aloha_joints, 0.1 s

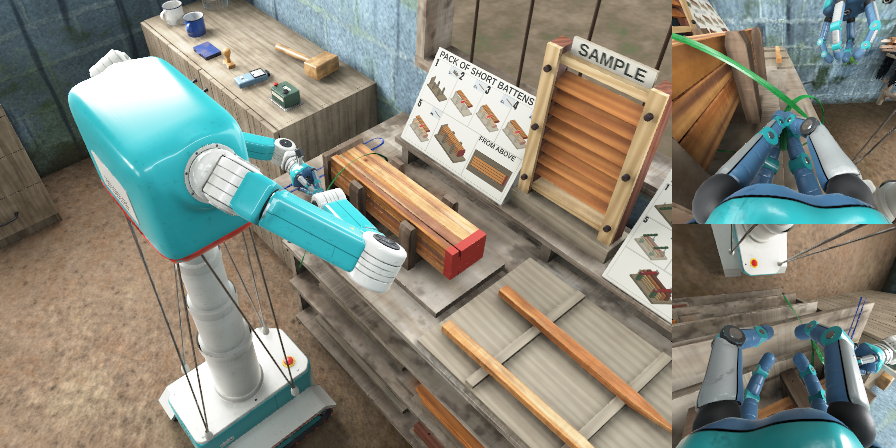R joints 36 68 -74 134 57 -50 31, 257 -191 930, 2 43 -90, 73 61 31, 36, tips 0 -24 123, 25 0 123, 0 25 123, -24 0 123. L joints 27 12 -44 56 124 -59 24, 392 -34 896, -8 -99 -11, -72 -2 70, 0, tips 0 5 125, 6 0 128, 0 -6 127, -6 0 127. Torso joints 592. Base. Camera -325 -1128 2093, 40 58 -71, 78 -62 -6
[0.473, 0.216, -0.761, 0.983, 2.171, -1.037, 0.422, 0.00, 0.000, 0.005, 0.125, 0.006, 0.000, 0.128, 0.000, -0.006, 0.127, -0.006, 0.000, 0.127, 0.623, 1.179, -1.287, 2.332, 0.990, -0.881, 0.546, 0.28, 0.000, -0.024, 0.123, 0.025, 0.000, 0.123, 0.000, 0.025, 0.123, -0.024, 0.000, 0.123, 0.592, 0.000, 0.000, 0.000]

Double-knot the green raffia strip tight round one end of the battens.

[0.473, 0.216, -0.761, 0.984, 2.171, -1.037, 0.422, 0.00, 0.000, -0.013, 0.114, -0.024, 0.000, 0.110, 0.000, 0.025, 0.109, 0.025, 0.000, 0.109, 0.596, 1.111, -1.261, 2.375, 0.912, -1.063, 0.844, 0.29, 0.000, -0.025, 0.123, 0.025, 0.000, 0.123, 0.000, 0.025, 0.123, -0.025, 0.000, 0.123, 0.592, 0.000, 0.000, 0.000]
